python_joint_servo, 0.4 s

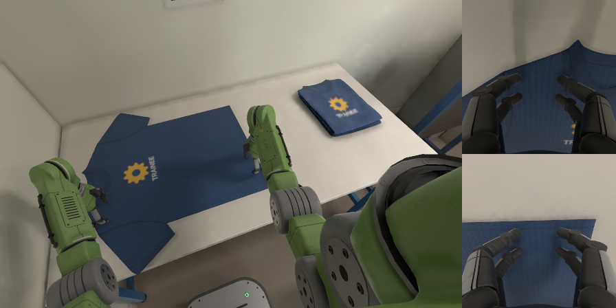R joints 11 -2 57 39 142 115 -49, 533 -284 36, 0 0 -100, -100 0 0, 58, tips 18 -37 147, 18 37 146, -18 37 146, -18 -37 146. L joints 14 6 36 58 136 125 -57, 532 308 36, 0 0 -100, 100 0 0, 57, tips 18 37 147, 18 -37 147, -18 -37 147, -18 37 147. Torso joints 753. Base. Head -20 54. Camera 102 -25 789, 55 -20 -81, -34 -94 0
right.servo_j([0.191, -0.031, 0.987, 0.687, 2.473, 2.016, -0.861])
right.gripper.move(0.058)
right.move_thumb(0.018, -0.037, 0.147)
right.move_index(0.018, 0.037, 0.146)
right.move_middle(-0.018, 0.037, 0.146)
right.move_ring(-0.018, -0.037, 0.146)
left.servo_j([0.240, 0.102, 0.627, 1.020, 2.379, 2.174, -1.000])
left.gripper.move(0.057)
left.move_thumb(0.018, 0.037, 0.147)
left.move_index(0.018, -0.037, 0.147)
left.move_middle(-0.018, -0.037, 0.147)
left.move_ring(-0.018, 0.037, 0.147)
torso.move(0.753)
base.move(0.000, 0.000, 0.000)
head.move(-0.350, 0.949)

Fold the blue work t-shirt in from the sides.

right.servo_j([0.187, -0.026, 0.946, 0.691, 2.498, 1.967, -0.831])
right.move_thumb(0.018, -0.036, 0.146)
right.move_index(0.018, 0.037, 0.147)
right.move_middle(-0.018, 0.037, 0.147)
right.move_ring(-0.018, -0.037, 0.147)
left.servo_j([0.246, 0.111, 0.587, 1.015, 2.414, 2.114, -0.970])
left.gripper.move(0.058)
left.move_middle(-0.018, -0.038, 0.147)
